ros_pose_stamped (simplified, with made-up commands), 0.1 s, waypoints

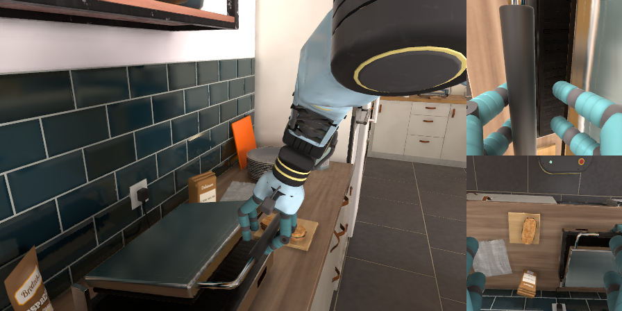R 371 -177 556, 0 0 -100, 0 100 0, 112, tips 19 -66 131, 19 66 131, -19 66 131, -19 -66 131. L 496 88 210, 37 -2 -93, 93 -5 37, 25, tips 19 15 131, 19 -27 133, -19 -26 133, -19 14 131. Camera 342 596 540, 36 -88 -31, -93 -37 -1
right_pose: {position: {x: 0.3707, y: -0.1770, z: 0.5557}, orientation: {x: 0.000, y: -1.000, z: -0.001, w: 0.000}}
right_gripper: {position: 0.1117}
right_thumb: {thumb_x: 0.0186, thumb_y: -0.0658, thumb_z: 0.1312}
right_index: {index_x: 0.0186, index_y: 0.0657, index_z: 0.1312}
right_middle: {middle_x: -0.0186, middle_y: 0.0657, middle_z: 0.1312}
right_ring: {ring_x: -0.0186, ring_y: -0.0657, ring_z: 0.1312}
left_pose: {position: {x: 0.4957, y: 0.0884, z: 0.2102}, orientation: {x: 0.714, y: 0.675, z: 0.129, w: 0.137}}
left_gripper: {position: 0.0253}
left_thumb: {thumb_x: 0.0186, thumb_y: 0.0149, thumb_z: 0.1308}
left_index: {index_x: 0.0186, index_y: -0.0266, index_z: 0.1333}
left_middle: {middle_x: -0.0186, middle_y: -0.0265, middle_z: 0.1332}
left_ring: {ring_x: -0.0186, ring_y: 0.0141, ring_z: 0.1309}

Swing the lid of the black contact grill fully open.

right_pose: {position: {x: 0.3707, y: -0.1767, z: 0.5554}, orientation: {x: -0.001, y: -1.000, z: 0.000, w: 0.000}}
left_pose: {position: {x: 0.5559, y: 0.0854, z: 0.2976}, orientation: {x: 0.698, y: 0.665, z: 0.181, w: 0.193}}
left_gripper: {position: 0.0095}
left_thumb: {thumb_x: 0.0186, thumb_y: 0.0152, thumb_z: 0.1308}
left_index: {index_x: 0.0186, index_y: -0.0097, index_z: 0.1293}
left_middle: {middle_x: -0.0186, middle_y: -0.0095, middle_z: 0.1292}
left_ring: {ring_x: -0.0186, ring_y: 0.0153, ring_z: 0.1315}
